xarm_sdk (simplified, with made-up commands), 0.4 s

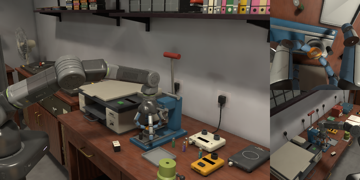R 582 292 73, 0 0 -100, -98 -20 0, 37, tips 0 -27 132, 95 0 142, 0 26 132, -95 0 143. Camera 685 -825 617, -14 94 -30, 99 15 -1
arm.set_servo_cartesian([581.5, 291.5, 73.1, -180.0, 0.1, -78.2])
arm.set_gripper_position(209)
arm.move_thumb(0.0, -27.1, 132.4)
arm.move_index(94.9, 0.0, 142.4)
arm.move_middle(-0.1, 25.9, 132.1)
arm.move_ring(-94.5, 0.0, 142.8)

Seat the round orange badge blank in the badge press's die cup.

arm.set_servo_cartesian([580.6, 291.3, 66.5, -180.0, 0.2, -78.2])
arm.set_gripper_position(126)
arm.move_thumb(0.0, -24.4, 130.8)
arm.move_index(95.0, 0.0, 142.3)
arm.move_middle(-0.1, 21.5, 130.1)
arm.move_ring(-94.9, 0.0, 142.6)
